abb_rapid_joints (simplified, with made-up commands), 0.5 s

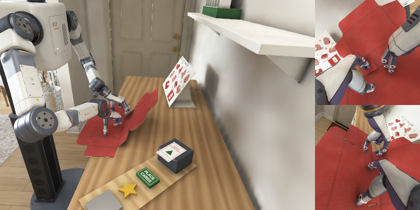R joints 27 37 -79 108 27 -40 11, 344 -20 835, 2 2 -100, 44 90 3, 96, tips 15 -12 123, 24 106 124, 6 108 125, -10 40 66, -21 39 60. L joints 2 38 -62 116 -28 -62 81, 373 105 857, 21 -10 -97, -98 0 -21, 49, tips 15 -15 125, 24 -77 125, 6 -79 125, -10 -40 66, -21 -39 60. Torso joints 857. Camera 574 -954 1485, 2 89 -46, 100 1 6
T_ROB_R: MoveAbsJ [26.7,37.1,-78.5,107.7,26.6,-40.3,11.1], v10, fine, tool0;
T_ROB_R: g_MoveTo 96.0;
T_ROB_R: Set_thumb [14.8,-12.0,123.1];
T_ROB_R: Set_index [23.7,106.3,124.1];
T_ROB_R: Set_middle [6.1,107.9,124.9];
T_ROB_R: Set_ring [-9.8,40.2,66.3];
T_ROB_R: Set_little [-21.5,38.5,59.8];
T_ROB_L: MoveAbsJ [2.2,38.2,-61.6,116.5,-27.5,-61.8,80.6], v10, fine, tool0;
T_ROB_L: g_MoveTo 48.6;
T_ROB_L: Set_thumb [15.3,-14.6,124.6];
T_ROB_L: Set_index [23.9,-77.1,125.5];
T_ROB_L: Set_middle [6.1,-79.1,124.9];
T_ROB_L: Set_ring [-9.8,-40.0,65.8];
T_ROB_L: Set_little [-21.4,-39.0,60.1];
Set_torso [857.2];

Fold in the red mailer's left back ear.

T_ROB_R: MoveAbsJ [27.0,36.2,-79.1,106.1,27.4,-41.2,10.9], v20, fine, tool0;
T_ROB_R: Set_thumb [17.8,-11.0,123.1];
T_ROB_R: Set_index [23.7,106.4,124.3];
T_ROB_R: Set_middle [5.1,109.9,125.9];
T_ROB_R: Set_ring [-9.8,40.2,66.1];
T_ROB_R: Set_little [-21.3,38.5,59.8];
T_ROB_L: MoveAbsJ [3.7,37.0,-62.3,115.0,-27.2,-62.3,80.1], v20, fine, tool0;
T_ROB_L: g_MoveTo 50.2;
T_ROB_L: Set_thumb [15.3,-14.5,124.6];
T_ROB_L: Set_index [24.0,-80.3,125.4];
T_ROB_L: Set_middle [6.1,-79.0,124.9];
T_ROB_L: Set_ring [-9.9,-40.0,65.6];
T_ROB_L: Set_little [-21.1,-39.1,59.3];
Set_torso [855.6];
